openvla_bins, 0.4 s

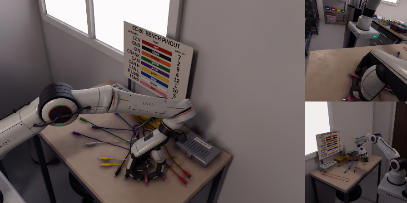R -24 292 948, 2 96 29, -100 4 -7, 4, tips 24 48 155, 26 85 157, 9 61 105, -14 57 94, -30 55 84. Base. Camera 778, 6 -82 -57

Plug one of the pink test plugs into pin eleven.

128 130 129 128 128 128 0 128 132 128 128 125 128 128 128 128 128 128 128 128 128 128 128 128 128
